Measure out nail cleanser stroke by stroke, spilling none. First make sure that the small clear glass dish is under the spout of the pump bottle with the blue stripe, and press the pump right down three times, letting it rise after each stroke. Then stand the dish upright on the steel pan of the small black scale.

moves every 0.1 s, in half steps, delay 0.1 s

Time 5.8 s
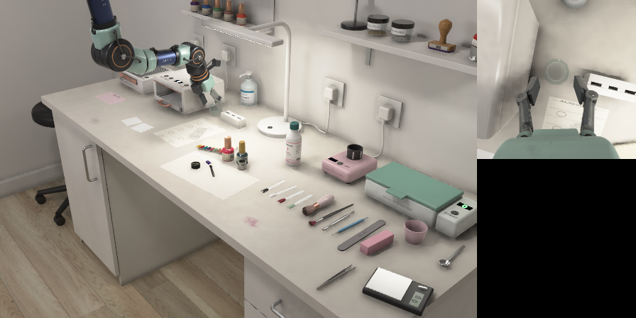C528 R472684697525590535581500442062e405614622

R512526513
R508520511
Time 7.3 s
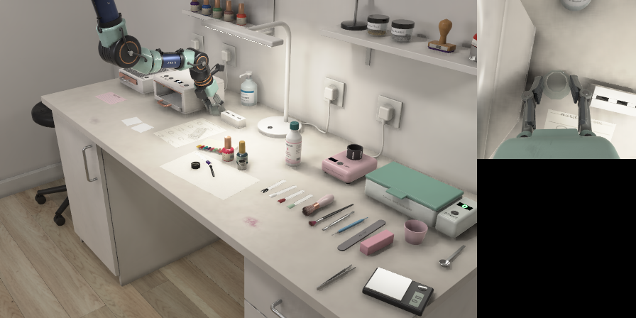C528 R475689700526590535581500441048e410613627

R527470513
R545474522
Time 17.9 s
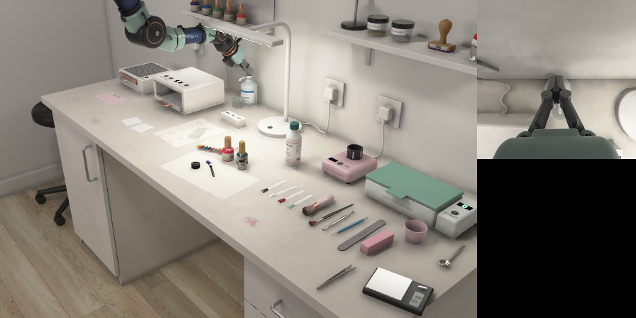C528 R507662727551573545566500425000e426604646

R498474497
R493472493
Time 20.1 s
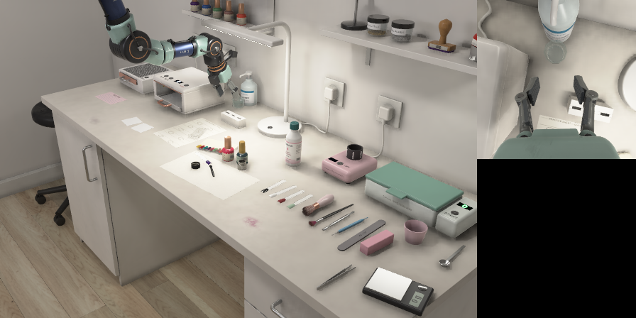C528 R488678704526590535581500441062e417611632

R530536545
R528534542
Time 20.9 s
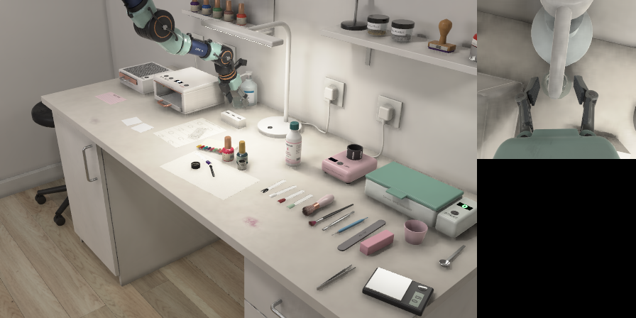C528 R496689716526590535581500441062e433600649

R500500500500500500482
hold
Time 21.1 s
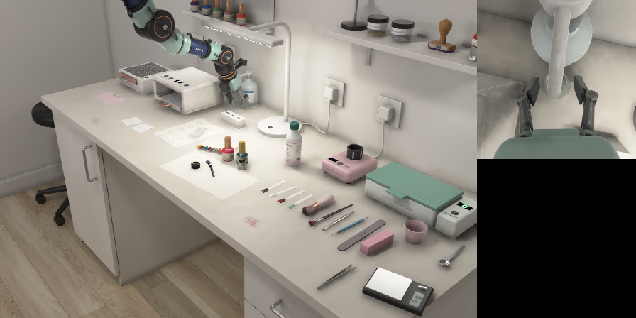C528 R496689716526590535581500441062e433600649

hold
hold
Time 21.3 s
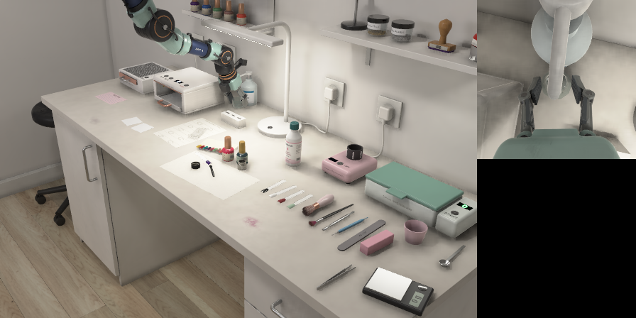C528 R496689716526590535581500441049e433599649

hold
hold
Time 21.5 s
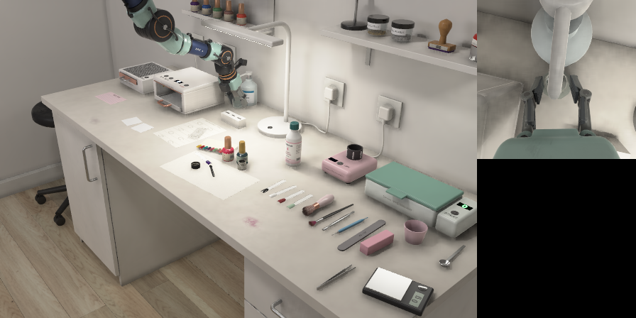C528 R496689716526590535581500441048e433599649

hold
hold
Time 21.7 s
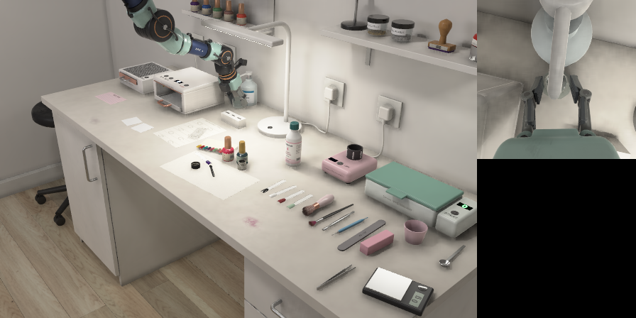C528 R496689716526590535581500441048e433599649

R495488494
R489476485
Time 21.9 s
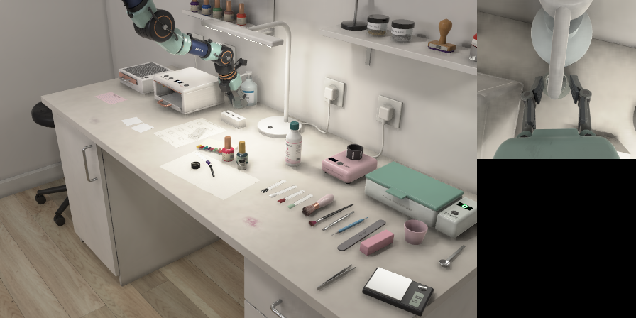C528 R496688716526590535581500441048e432601648

R482468476500502500500
R478460469500506500500
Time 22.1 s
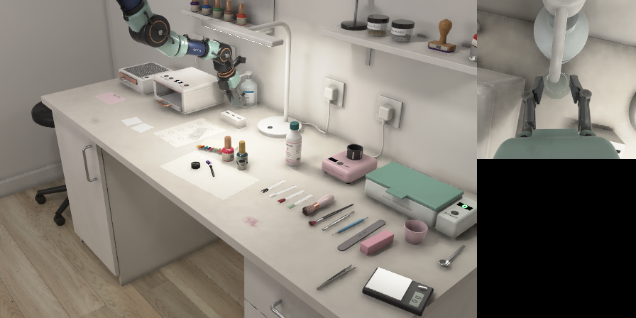C528 R494686714526590535581500441048e430602646

R468458459500510500500
R461464449500512500500
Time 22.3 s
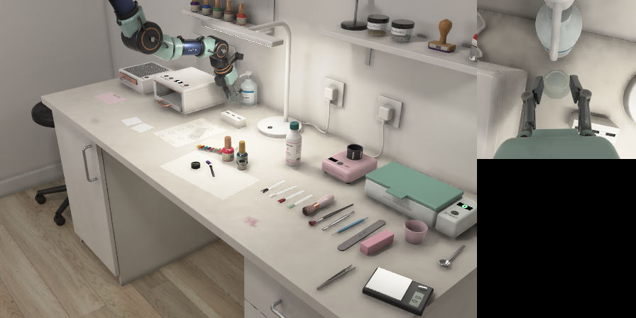C528 R492681710527590535579500439048e424606640

R452476436500512500500
R443484425501514502500
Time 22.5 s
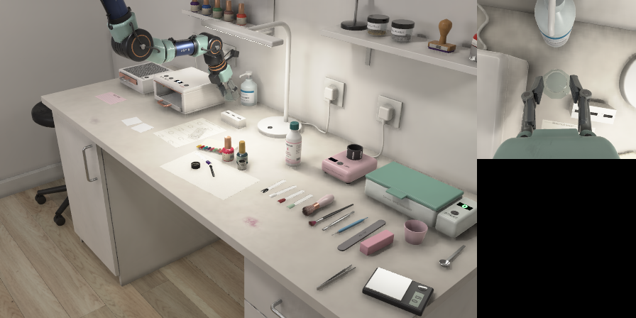C528 R487677704529590533576500435048e418610634

R440492420500514500500
R438492417500514500500
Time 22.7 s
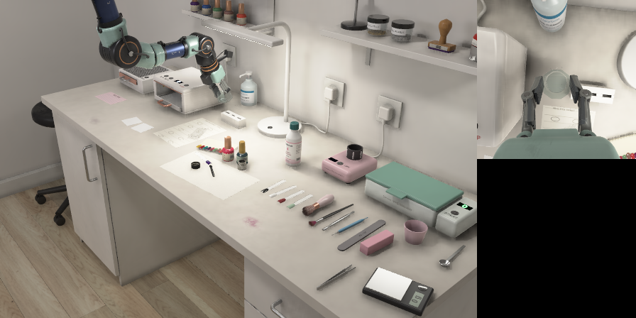C528 R481676696530590532573500432048e410613627

R440490417500512500500
R446484418498512501500
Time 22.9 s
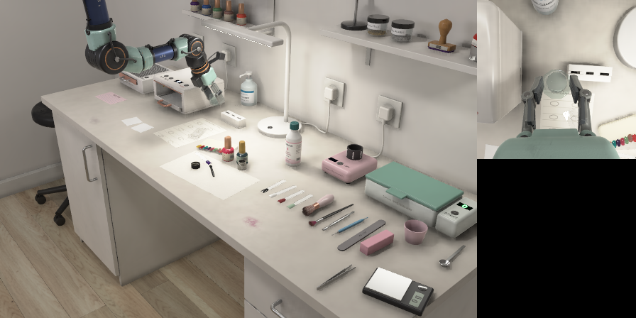C528 R474675686532590531570500428048e402615619

R450474417498510501500
R452468416500508500500
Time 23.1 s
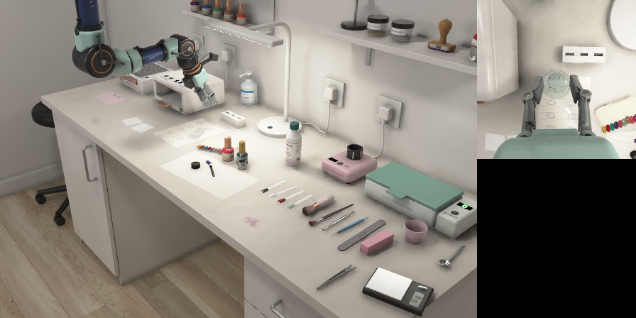C528 R468672678533590529567500425048e394615612

R459466426
R466466433498504501500
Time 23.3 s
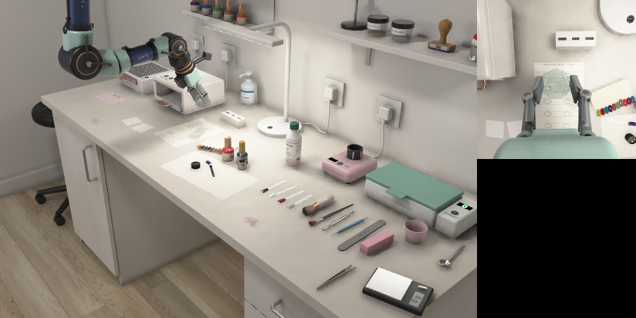C528 R463668669533590529565500424048e386614605

R473468443
R480474455500502500500
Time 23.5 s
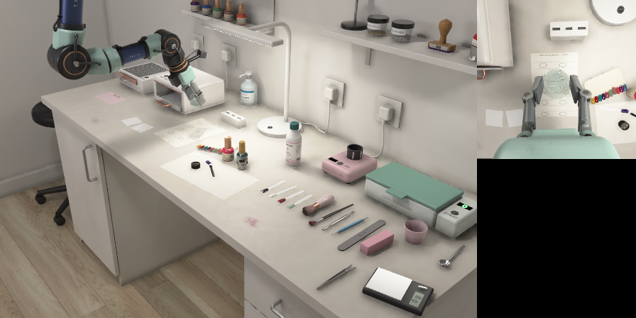C528 R459664661533590528564501423048e377611600

R485480466499502498500
R489486478
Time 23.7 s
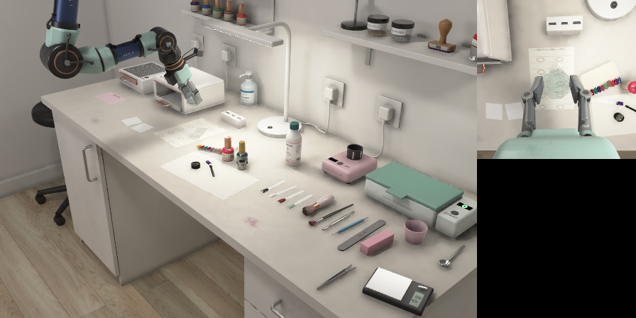C528 R458662657534590528564501423048e375611600

hold
hold
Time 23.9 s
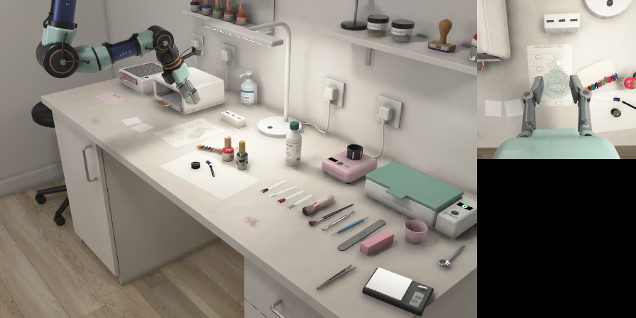C528 R457661655534590528563500423048e372610599

R500500500
hold
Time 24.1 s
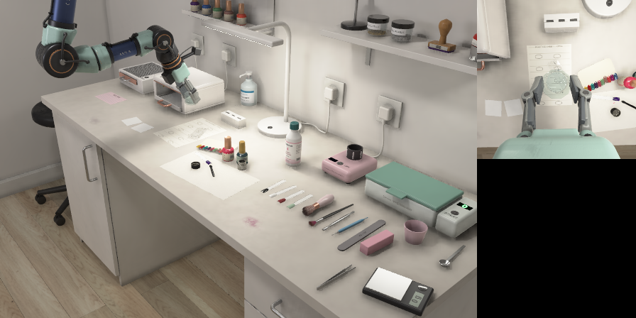C528 R457661656534590528563500423048e372610599

hold
hold
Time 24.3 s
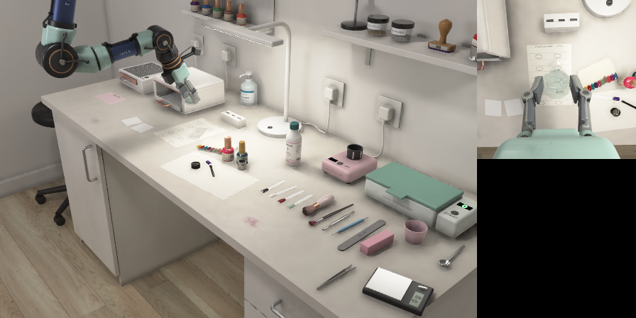C528 R457661655534590528563500423048e372610599

B499499500
B499495500
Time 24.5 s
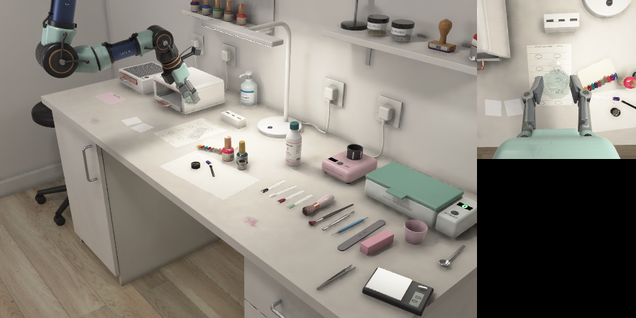C528 R457661655534590528563500423048e372610598

B498490500
B497485500
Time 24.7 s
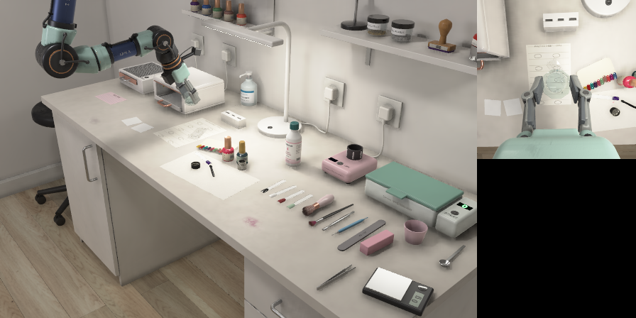C528 R457661654534590528563500423048e373610598

B495481500
B494476500
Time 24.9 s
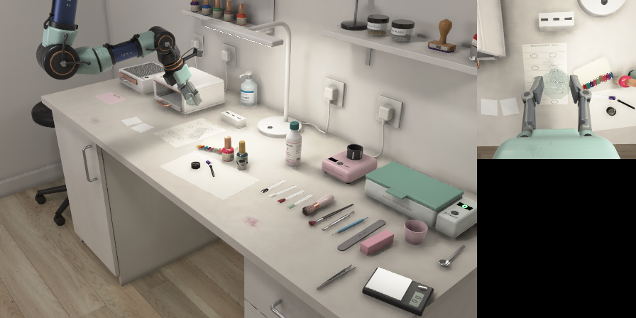C528 R459661651534590528563500423048e374610595

B493471500
B493466501
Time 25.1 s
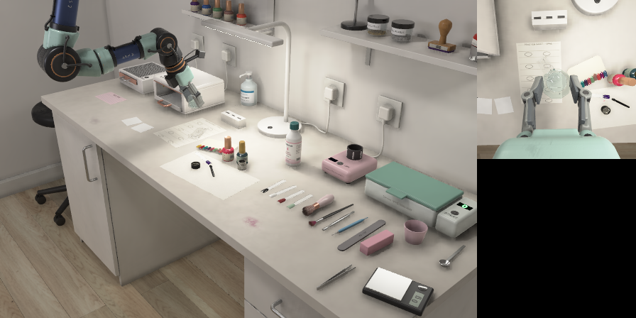C528 R462661644534590528563500423048e378610587

B492461501
B490457500
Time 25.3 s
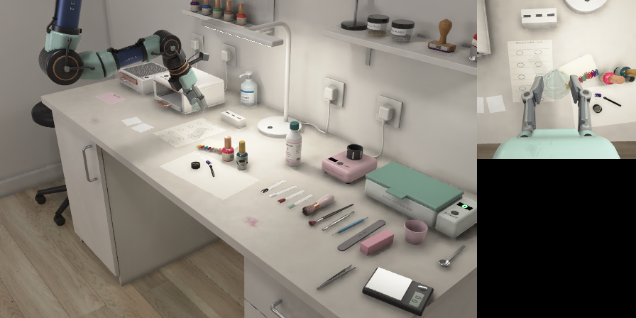C528 R465661639534590528563500423048e380610584

B489453500
B489450500
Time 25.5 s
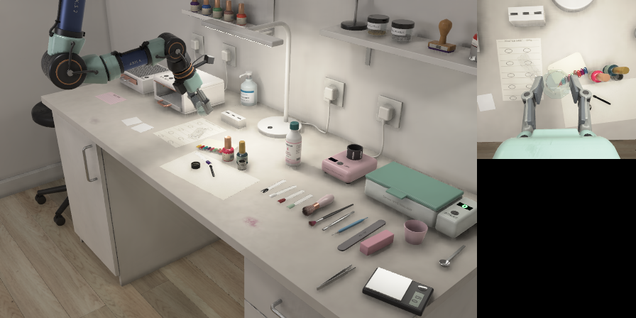C528 R470661630534590527563500423048e384610575

B488446501
B487443501
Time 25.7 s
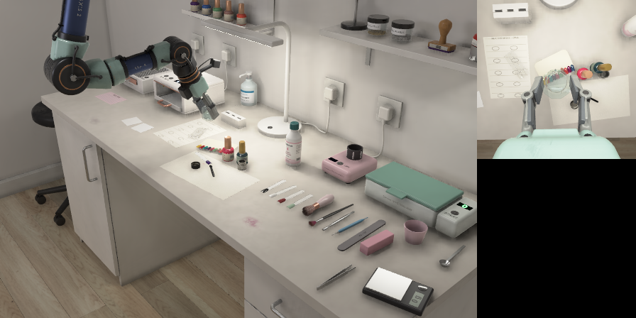C528 R476661617534590528563500423048e392610560

B486440500
B486438500
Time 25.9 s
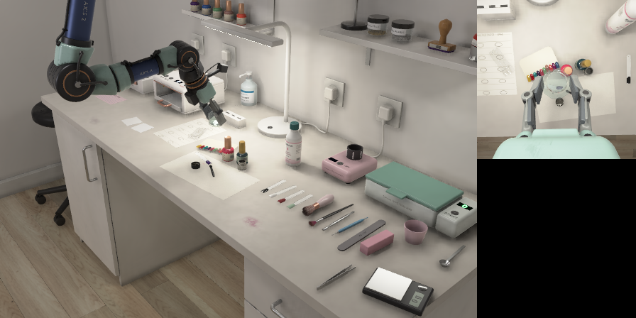C528 R481661608534590528564500423048e395610554

B485435501
B485432501
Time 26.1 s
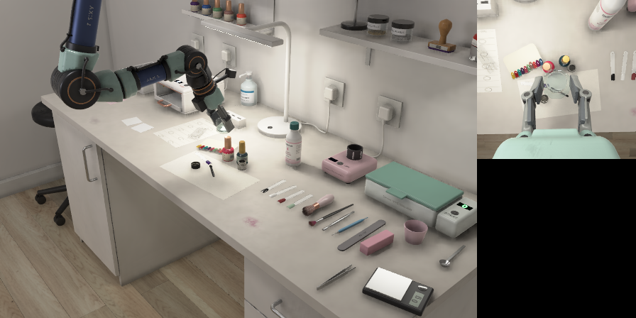C528 R489661592534590528564500423048e404610535

B485431500
B484429500
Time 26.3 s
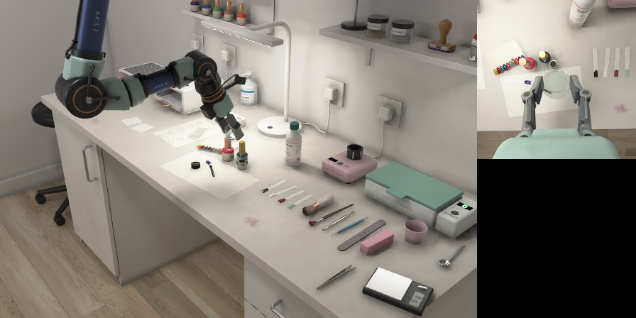C528 R494661582534590528564500423048e408610528

B483427501
B484429501
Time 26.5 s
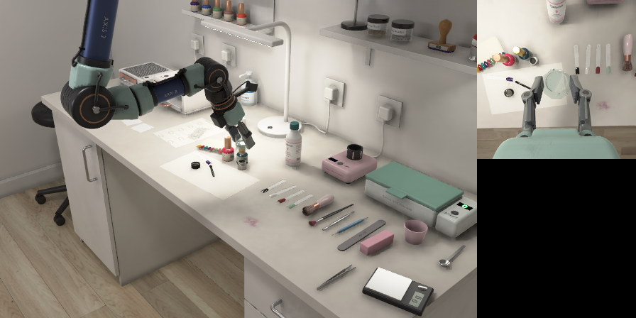C528 R502661567534590528564499423048e415610514

B484429501
B484428500
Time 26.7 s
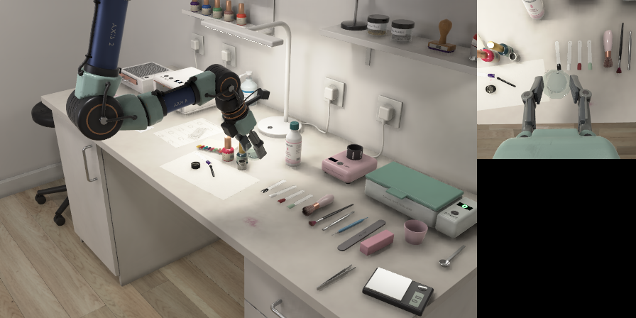C528 R509661554534590528564500423048e423610500

B483427500
B484428501
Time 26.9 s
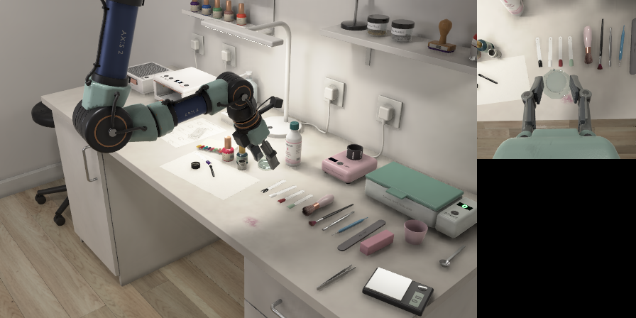C528 R516661539534590528564500423048e430610485

B484428501
B484429501
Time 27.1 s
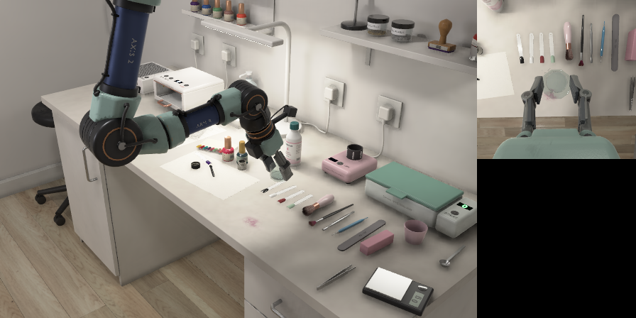C528 R523661525534590528564500423048e437610471

B484432500
B485434500
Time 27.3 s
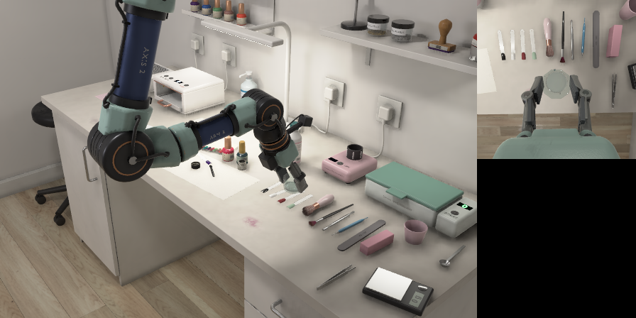C528 R530661511534590528564500423048e445610457

B486437500
B486439501
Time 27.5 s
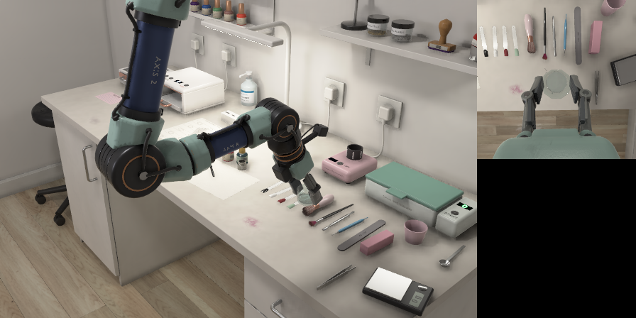C528 R539661495534590528564500423048e455610437

B487443501
B488446501
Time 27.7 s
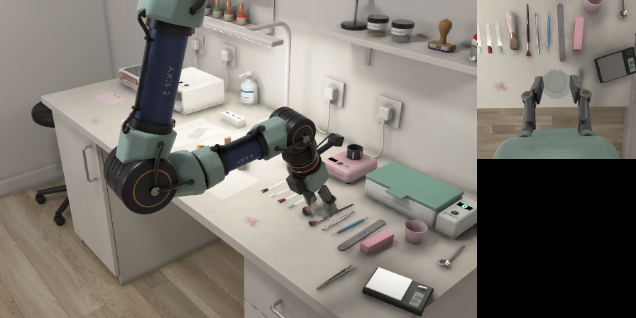C528 R543661486534590528564500423048e458610431

B489448500
B489453500
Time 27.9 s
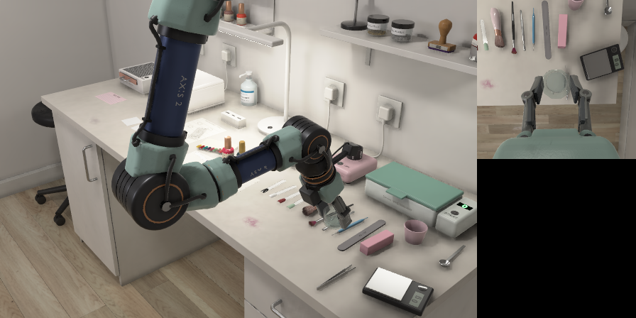C528 R550661473534590528564500423048e466610415

B490458500
B491462501
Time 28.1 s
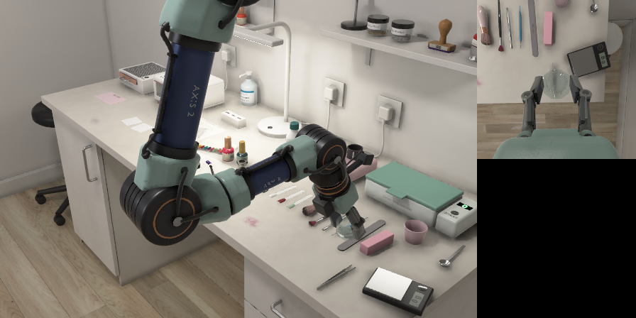C528 R554661464534590528564500423048e471610407

B493466501
B493470500
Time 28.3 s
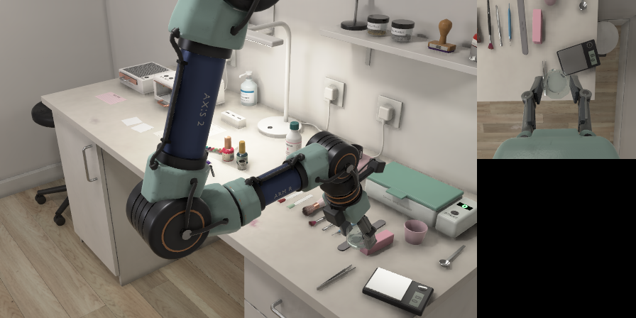C528 R557661459534590528564500423048e472610403

B494475500
B496480500
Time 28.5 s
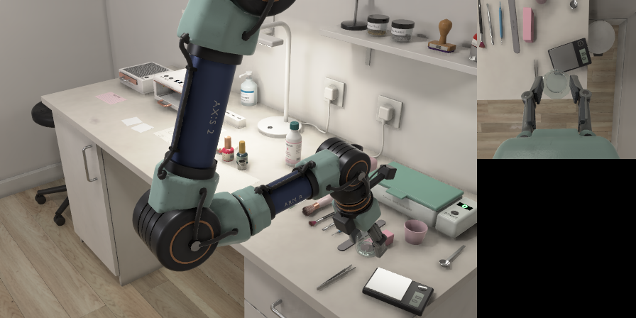C528 R560661453534590528564500423048e476610397

B497484500
B497489500
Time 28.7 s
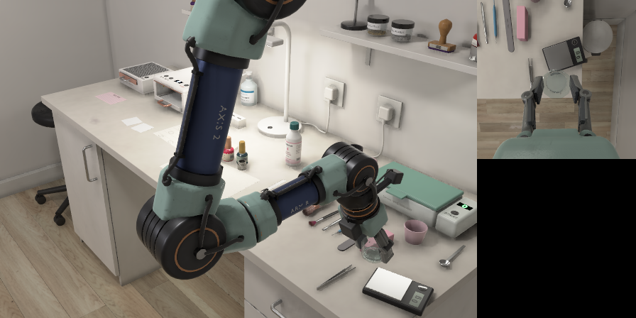C528 R562661450534590528564500423048e478610393

B498494500
hold
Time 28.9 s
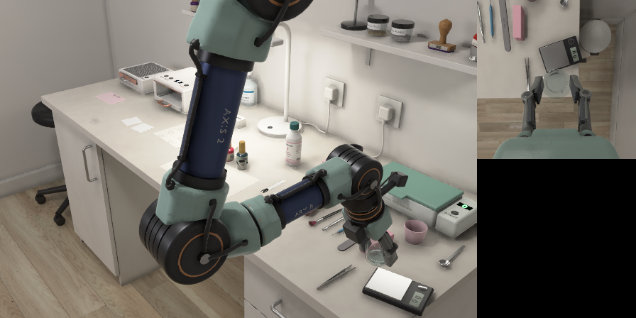C528 R563661447534590528564500424048e479610390

hold
hold
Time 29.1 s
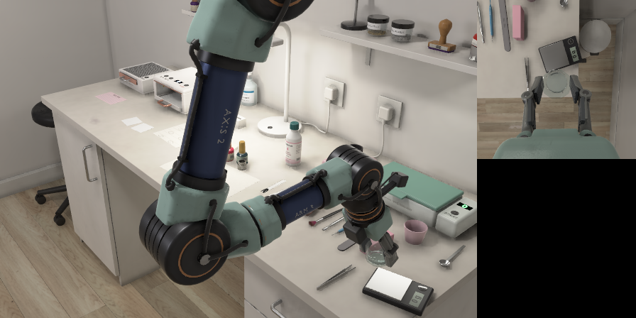C528 R563661448534590528564500423048e479610390

hold
hold
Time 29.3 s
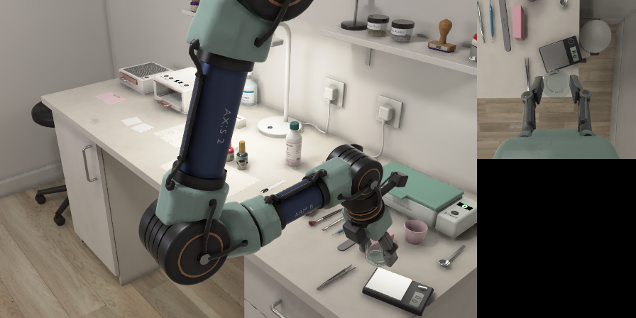C528 R563661448534590528564500423048e479610390

hold
hold
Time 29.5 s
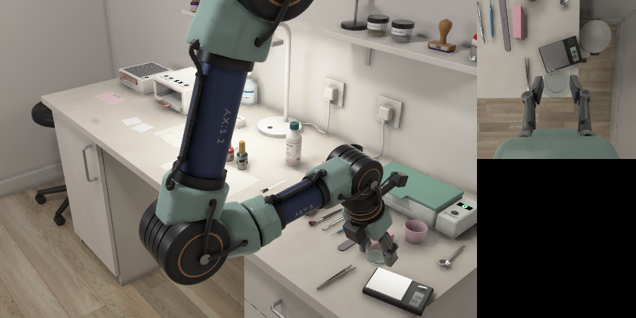C528 R563661448534590528564500423048e479610390

hold
hold
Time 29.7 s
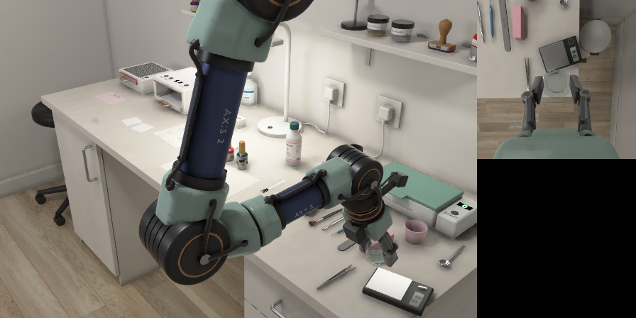C528 R563661448534590528564500423048e479610390

hold
hold
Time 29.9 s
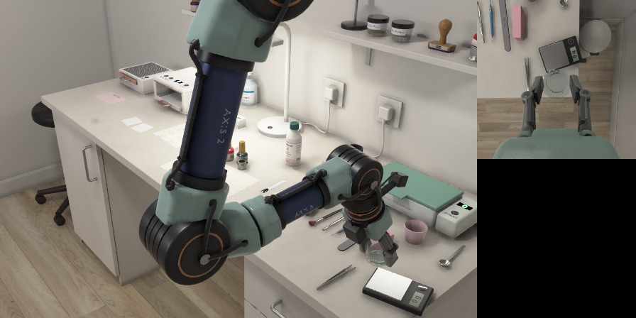C528 R563661448534590528564500423048e479610390

hold
hold
